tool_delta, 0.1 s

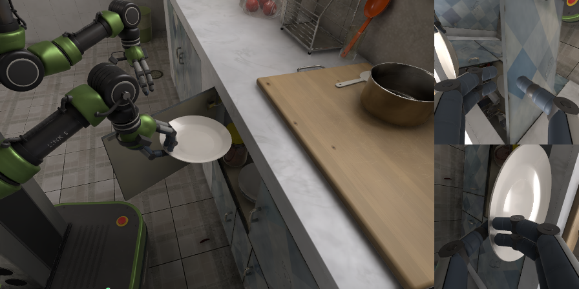R -104 509 503, 57 73 38, 58 -69 43, 0, tips 0 -23 149, 12 -8 133, -12 -9 132. L -223 527 779, 34 71 -62, -35 71 62, 26, tips 0 22 145, 12 -21 146, -12 -21 147. Camera 924, 2 71 70, 100 -3 0

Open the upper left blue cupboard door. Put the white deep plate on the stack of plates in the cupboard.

R501484517499500500500t500516496i500488489m500488489 L500517517500500500501t500500500i500500500m500500500
